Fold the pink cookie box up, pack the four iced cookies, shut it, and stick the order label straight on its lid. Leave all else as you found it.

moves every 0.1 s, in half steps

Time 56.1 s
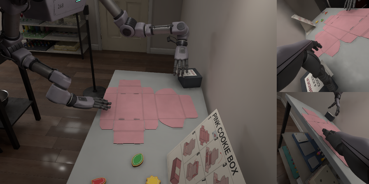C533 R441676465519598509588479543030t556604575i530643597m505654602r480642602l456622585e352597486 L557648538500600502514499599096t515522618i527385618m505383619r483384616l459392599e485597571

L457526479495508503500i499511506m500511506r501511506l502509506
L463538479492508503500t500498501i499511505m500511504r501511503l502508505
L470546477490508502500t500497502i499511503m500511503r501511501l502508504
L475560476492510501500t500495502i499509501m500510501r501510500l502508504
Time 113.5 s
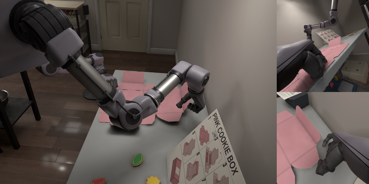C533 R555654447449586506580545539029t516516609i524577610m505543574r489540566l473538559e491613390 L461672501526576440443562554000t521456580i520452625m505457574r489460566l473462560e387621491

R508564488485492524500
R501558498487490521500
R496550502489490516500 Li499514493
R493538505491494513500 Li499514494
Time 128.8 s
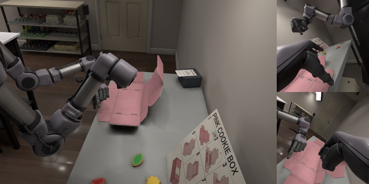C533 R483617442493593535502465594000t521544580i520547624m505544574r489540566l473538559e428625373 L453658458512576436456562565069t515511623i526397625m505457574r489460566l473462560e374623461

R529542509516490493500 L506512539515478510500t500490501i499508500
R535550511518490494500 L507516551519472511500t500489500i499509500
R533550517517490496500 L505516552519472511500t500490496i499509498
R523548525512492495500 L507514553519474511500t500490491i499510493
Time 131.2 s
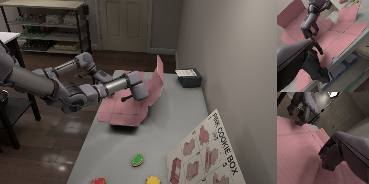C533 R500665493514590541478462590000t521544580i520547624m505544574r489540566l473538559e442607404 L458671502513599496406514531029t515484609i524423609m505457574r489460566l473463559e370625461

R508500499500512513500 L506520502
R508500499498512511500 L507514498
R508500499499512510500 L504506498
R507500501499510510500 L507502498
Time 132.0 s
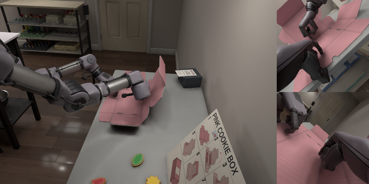C533 R503665493505592538501462592000t521544580i520547624m505544574r489540566l473538559e444605404 L462674502513599496406513531030t516485608i524423609m505457574r489460566l473463559e374623462

R507500501499510510500 L518500497
R504500501499506504500 L511500499
hold
L500500500
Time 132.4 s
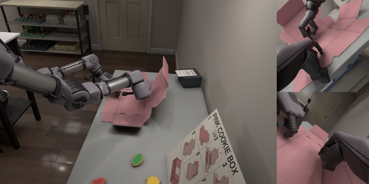C533 R504665493503593537507463593000t521544580i520547624m505544574r489540566l473538559e444605405 L465674502513599496406513531030t516485609i524423609m505457574r489460566l473463559e376622462

hold
R501502498503500500500
R500518494517502499500 L499502502498502499500
R495536488528504498500 L497502500498504499500
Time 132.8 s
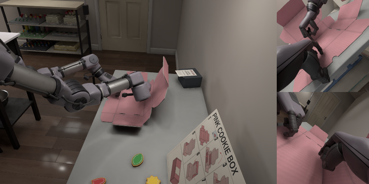C533 R504666493503592540507460591000t521544580i520547624m505544574r489540566l473538559e444606403 L465674502513599496406514531030t516485609i524423609m505457574r489460566l473463559e376622462

R492546482520504498500 L496502499500504500500
R490544481 L498502499
R492532488 L506502500
L510502498
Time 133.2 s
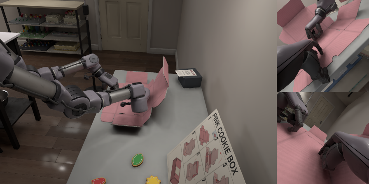C533 R503671491505586551509448585000t521544580i521548625m505544574r489540566l473538559e445608399 L465674502513599495407514533030t516485608i524423609m505457574r489460566l473463559e376622463

L513504498
L517504496
Ri500497499 Lt497498500
Lt497496499
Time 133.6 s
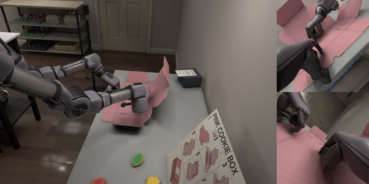C533 R504671491505586552509448585000t521544580i521550626m505544574r489540566l473538559e446608399 L467674503512599496406513533033t518487609i524423609m505457574r489460566l473463559e378621463

Ri500495498
Ri500494498 Lt497495499
L507502492t496494499
L508488494
Ri499493497 L510470495t496493498
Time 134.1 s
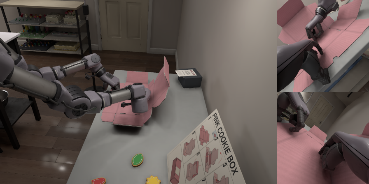C533 R504671491506585552509448585000t521544580i521550626m505544574r489540566l473538559e446608399 L466673502512599495406513533032t516487610i524423609m505457574r489460566l473463559e378621463

Ri499492497 L515458495
Ri499491497 L522456495t498492497
Ri499493497 L531462495
Ri499490496 L538466493t499491496
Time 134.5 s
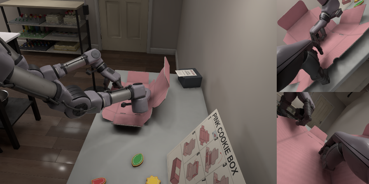C533 R505671491506585552509448585000t521544580i521550625m505544574r489540566l473538559e446608399 L469665503512599496406513533032t515487610i524423609m505457574r489460566l473463559e381620463

L542470488
L544476485t500495499i500501500
L543484484497502492500t500497500r500500499
L540494484495502488500t501496500i500504499m500500498r500500498l500500499
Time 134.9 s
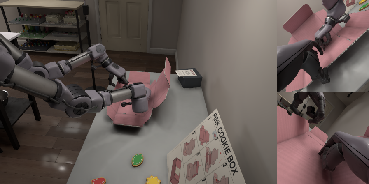C533 R505671492506586551509448585000t521544580i520547624m505544574r489540566l473538559e446607399 L477658502514599496407514533030t516485608i524424609m505457574r489460566l473463559e387617463

L534500485490502478500t500494499i500505499m500500497r500500497l500500497
L527506487486504470500m500500497r500500497
L522520487488504477500t501493500i500506499m500500497r500500497l500500498
L525530490493502486500t501496501i500504500m500500497r500500497l500500498
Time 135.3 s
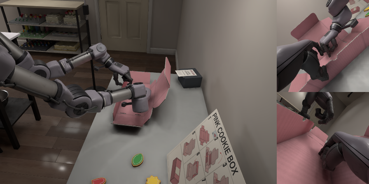C533 R505671492506586551509448585000t521544580i520547624m505544574r489540566l473538559e446607399 L485656501529595490411531533019t515477606i523429608m505456571r489460563l473463556e387616466

L526536488t501497501i499505499m500500497r500500497l500500498
L522540490497500497500t501499502i500504500m500500497r500500497l500500498
Ri500494498 L526532494t500499501i500502500m500500497r500499497l500499498
L522528495r500499499
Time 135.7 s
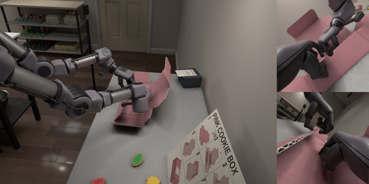C533 R505671491506586551509448585000t521544580i520547625m505544574r489540566l473538559e446607399 L492662500532594488412534533012t516473606i523434608m505456567r489460559l473462554e392613469

L510520495r500498500l500499499
Ri500494498 L500510497t500498501i500503500l500499500
Lt500496501i500504500m500499500r500499499l500499500
Lt499496501i499504499m500499499l500499499
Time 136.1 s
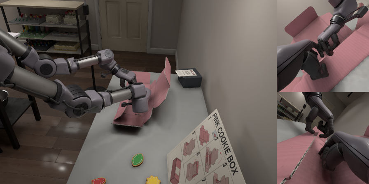C533 R505671491506586551509448585000t521544580i521549625m505544574r489540566l473538559e446608399 L493664500532594488412534533011t517472606i522437608m505456566r488458558l473461553e394611469

Lt499495501i500504499m500499498r500499498
Ri499493497 L493502496
L480488496t499499502i500498501m500501502r500501502l500501502
Ri499492496 L467476498t499502502i500495502m500502507r500503507l500502505
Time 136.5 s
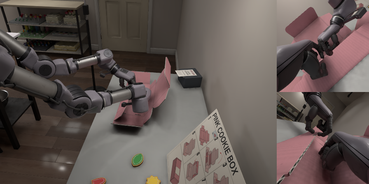C533 R505671491506586551509448585000t521544580i521549625m505544574r489540566l473538559e446608399 L492663500532594488412534533007t516470607i522440607m505456564r488457557l472461552e392613468

R481530492 L459472499t500508501i501490502m500501509r500501507l500502507
Ri499491496 L456472499t500511501i501488501r500501506
Ri499490496 L455474501t500511501i501491501m500499504
L455474501t500509501r500501502
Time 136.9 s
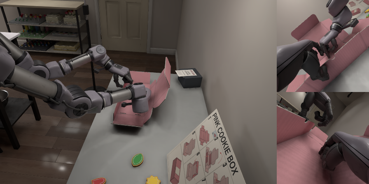C533 R505671491506585552509448585000t521544580i521550625m505544574r489540566l473538559e446608399 L485657500533594488412535533022t516479609i523428609m505457573r489460565l473463559e385618466

Ri499489496 L453474502t500505499m500500501
R484526494i499489495 L459480502t500500499
R491512498497500500500i499489496 L473490501t500497500
R500498500500500500500i499488495 L489498498t500497500
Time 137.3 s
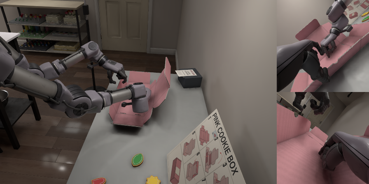C533 R505671491506585552509448585000t521544580i520548625m505544574r489540566l473538559e446608399 L476652501533594488412535533028t516484608i523426610m505456574r489460566l473463559e379621465

R501494498i499489495
R501486498498500499500
R499472502i500495497
R501462496500498497500i500503502 L506498502499498504500t500502500i500498500
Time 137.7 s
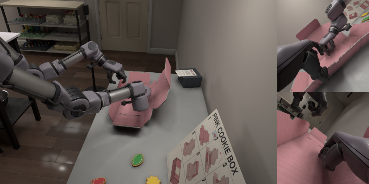C533 R505667491506585552509448585000t521544580i520538620m505544574r489540566l473538559e444609399 L476652501532594488412534533026t516482608i523426610m505456574r489460566l473463559e379621465

R512460476498494493500i500506503 L528492511497490516500t500505503i501494503
R522460459498488487500 L549482516494482526500t500508508i501491508
R526460451496486486500i500502501 L557472517495480530500t499510512i500490511
R520460449496486486500 L554466514498480530500t499508510i500496508
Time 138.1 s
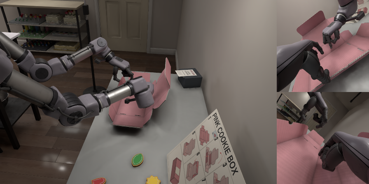C533 R509658483509586550498450586000t521544580i520544623m505544574r489540566l473538559e442613394 L484648504518598487404520522039t515490616i524416618m505456574r489460566l473463559e392613467

R514464446495486485500 L549460510499478528500i500496505
R511462444493486484500i500502501 L549452508501476530500
R510462443492486485500 L546444505503476527500
R506466450492488488500 L539446504505478522500
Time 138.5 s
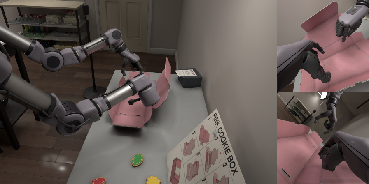C533 R512650471515587547483455588000t521544580i520547624m505544574r489540566l473538559e442616386 L494638506499599488400499505045t515494622i524412623m505456574r489460566l473463559e407600468

R503482471495494493500 L520470501504488514500
L506492500
R497502500500498500500
L500500500501500498500
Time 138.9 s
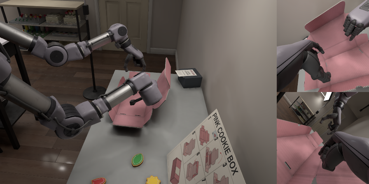C533 R512647468516587546479457588000t521544580i520547625m505544574r489540566l473538559e443617384 L496634506493599489400493499045t515495622i524412623m505456574r489460566l473463559e411595468

hold
hold
hold
hold
B497505496
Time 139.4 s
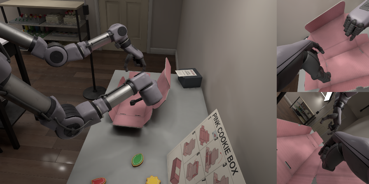C533 R512647467516587546479457588000t521544580i520547625m505544574r489540566l473538559e443617384 L496634506493599490400493499045t515495622i524412623m505456574r489460566l473463559e411595467

B489515488
B479527479
R493504502 B471536472
B467541468
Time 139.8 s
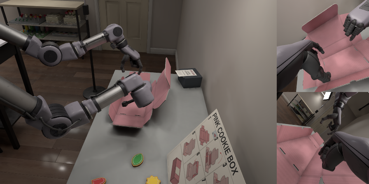C533 R504647463518587545484457589000t521544580i520547625m505544574r489540566l473538559e430617384 L490634503493599490400493505045t515495622i524412623m505456574r489460566l473463559e402595469

B468540468
B474533473
B483522482
B493510492
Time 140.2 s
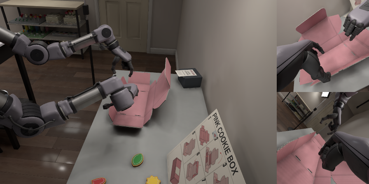C533 R490648458522587544491457590000t521544580i520547625m505544574r489540566l473538559e411617385 L480634498492599491401493513045t515495622i524412623m505456574r489460566l473463559e390595472

hold
hold
hold
hold
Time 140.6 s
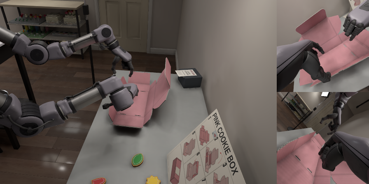C533 R491647458522587543492457590000t521544580i520547625m505544574r489540566l473538559e410617385 L480634498492599491401493513045t515495622i524412623m505456574r489460566l473463559e390595472

hold
R500500500
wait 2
R500504500 L500504500
R500516500e500516500 L500516500e500516500
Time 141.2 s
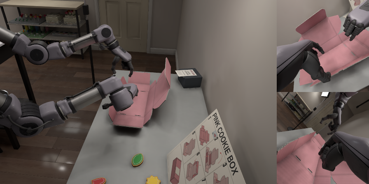C533 R491648458522587543492457590000t521544580i520547625m505544574r489540566l473538559e410617385 L480634498492599491401493513045t515495622i524412623m505456574r489460566l473463559e390595472

R500532500e500534500 L500532500e500534500
R498546499e500544500 L498546499e500544500
R500550500e500542500 L500550500e500544500
R502548501e500542500 L500548500e500542500
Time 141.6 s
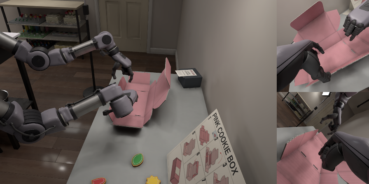C533 R491657458522587543492457590000t521544580i520547625m505544574r489540566l473538559e410625385 L480644498492599491401493513045t515495622i524412623m505456574r489460566l473463559e390604472

R500540500e500540500 L500540500e500540500
R500528500e500540500 L500530500e501538498
R500514500e500526500 Le503524500
hold
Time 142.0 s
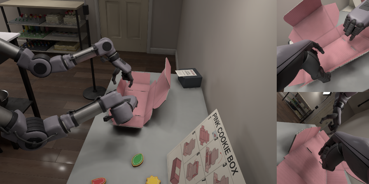C533 R490664458522587543492457590000t521544580i520547625m505544574r489540566l473538559e410633385 L480650498492599491401493513045t515495622i524412623m505456574r489460566l473463559e390612472

hold
R500500500
hold
R500498500
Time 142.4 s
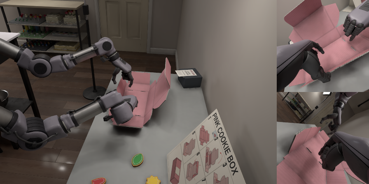C533 R491663458522587543492457590000t521544580i520547625m505544574r489540566l473538559e410633385 L480650498492599491401493513045t515495622i524412623m505456574r489460566l473463559e390611472

R500486500
R500474500
R500482500
hold
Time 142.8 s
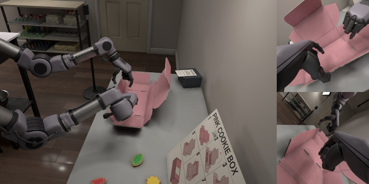C533 R491660458522587543492457590000t521544580i520547625m505544574r489540566l473538559e410633385 L480650498492599491401493513045t515495622i524412623m505456574r489460566l473463559e390611472

R500500500
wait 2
Lt500505501i501493499m500499505r500500501
Lt500519500i502478495m500487524r500499513l500501507
Lt500534493i504465488m500452539r499475540l499493529
Lt501534486i504467484m500427529r494429543l492458544
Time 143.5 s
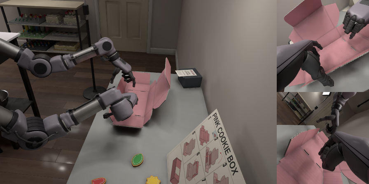C533 R491660458522587543492457590000t521544580i520547625m505544574r489540566l473538559e410633385 L480650498492599491401493513096t515519620i527384615m505429610r488450596l473462580e390611472

Lt501524486i502479488m500430508r492412520l483417518
Li501489492r494439498l484424495
Lt500505495m500481492r497471488
Lm500490495r499489493l497488489
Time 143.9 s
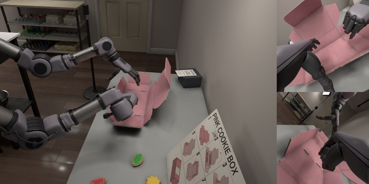C533 R491660458522587543492457590000t521544580i520547625m505544574r489540566l473538559e410633385 L480650498492599491401493513096t515537608i529368605m505371608r482372605l456379587e390611472

Ri500501500 Ll499494493
Rt507505504i501515504m500499506r500500501 Lt500501499
Rt520521508i504548503m500510532r500499516l500499506
Rt529535506i507575488m500554551r499526547l499507528
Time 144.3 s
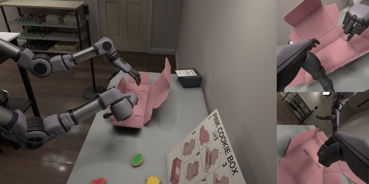C533 R491660458522587543492457590000t535556588i523579630m505546596r489538577l473537563e410633385 L480650498492599491401493513096t515538607i529368605m505366606r481367602l455375581e390611472

Rt527543496i508575470m500598528r494577547l492543544
Rt514541485i505549471m500597493r492598516l484579523
Ri503522482r493574487l484576495
Rt494512493m500511492r497531483l492536487
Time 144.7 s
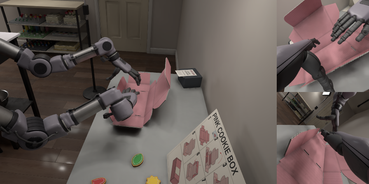C533 R491660458522587543492457590029t559600577i530640602m505648607r481632609l459609597e410633385 L480650498492599491401493513096t515538607i529368605m505366606r481367601l455375581e390611472

Rt497500502m500492507r499509492l498508494
Rt498491510i499491509m500448522r502478513l502492506
Rt493485515i498479516m500405497r507423512l509457513
Rt482481515i497475517m500407455r508401473l516424490
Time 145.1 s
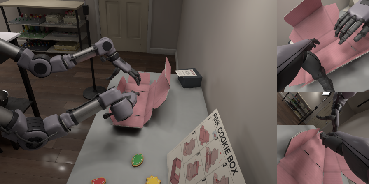C533 R491660458522587543492457590000t551592588i528626613m505570620r486586620l463588604e410633385 L480650498492599491401493513096t515538607i529368605m505366606r481367601l455375581e390611472

Rt480484510i499487508m500445442r505429444l513432459
Rt487491504i499491505r501475446
Rt495495502i499493503m500499488l501495472
Rt498498502m500500494r500500493
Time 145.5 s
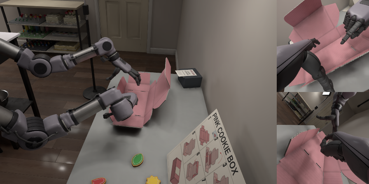C533 R491660458522587543492457590000t534579595i527612621m505539569r489538560l473536558e410633385 L480650498492599491401493513096t515538607i529368605m505366606r481367601l455375581e390611472

R497498497498498499500t498499501m500501495r500500498l500501495
R479486482492492491500m500501496
R458474466486484483500t499500499
R443474462484480481500
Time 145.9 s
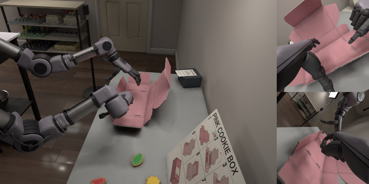C533 R485656453527588539481465592000t533578595i526610621m505540564r489538559l473536554e407635384 L480650498492599491401493513096t515538607i529368605m505366606r481367601l455375581e390611472

R440480462485478484500
R443490465485482484500
R449498467485484484500
R452508470485486487500
